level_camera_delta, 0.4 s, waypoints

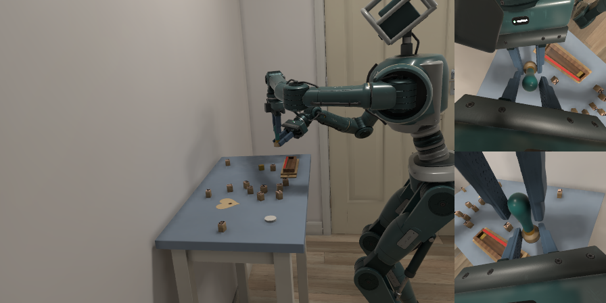R 174 416 1554, -79 45 -40, -45 1 89, 32. L 171 361 1551, -1 100 0, 13 0 -99, 36. Base. Camera 503, -3 27 96, 99 10 0

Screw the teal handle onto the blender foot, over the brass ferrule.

R500500500500500500468 L500500501502390500500 B500500500
